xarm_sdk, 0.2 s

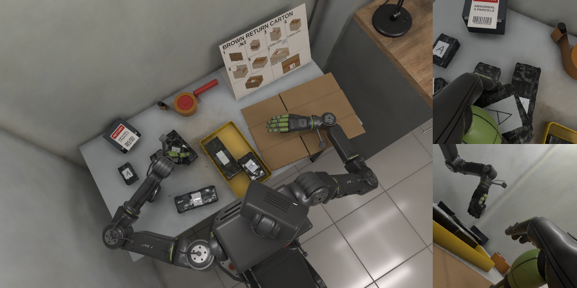R 336 -305 73, 45 70 -55, 13 56 82, 96, tips 15 -14 121, 21 106 124, 4 106 125, -13 107 122, -28 104 102. L 450 120 143, 2 -63 -77, -62 -62 49, 88, tips 16 3 124, 21 -104 125, 4 -95 125, -13 -95 122, -28 -95 107. Base. Camera 17 92 1482, 27 -9 -96, -51 -86 -6
right.set_servo_cartesian([336.1, -304.7, 72.6, 124.2, 9.2, 153.6])
right.set_gripper_position(850)
right.move_thumb(15.2, -14.0, 120.7)
right.move_index(21.1, 105.7, 124.2)
right.move_middle(4.0, 106.3, 125.3)
right.move_ring(-12.5, 106.7, 121.6)
right.move_little(-28.1, 104.4, 102.2)
left.set_servo_cartesian([450.2, 119.8, 143.3, 147.8, -23.7, -30.7])
left.set_gripper_position(776)
left.move_thumb(15.7, 3.4, 124.3)
left.move_index(21.0, -103.7, 124.7)
left.move_middle(3.9, -94.9, 125.4)
left.move_ring(-12.6, -95.2, 122.0)
left.move_little(-28.0, -95.5, 106.6)
base.move(0.0, 0.0, 0.0)

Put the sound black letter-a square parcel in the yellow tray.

right.set_servo_cartesian([336.1, -304.7, 72.0, 124.1, 9.2, 153.6])
right.move_thumb(16.7, -15.5, 120.3)
left.set_servo_cartesian([438.2, 62.1, 133.8, 155.5, -24.6, -43.9])
left.set_gripper_position(641)
left.move_thumb(15.6, -29.6, 125.3)
left.move_index(21.2, -84.8, 128.7)
left.move_middle(4.6, -80.2, 124.3)
left.move_ring(-12.7, -86.9, 122.3)
left.move_little(-27.5, -95.6, 106.7)
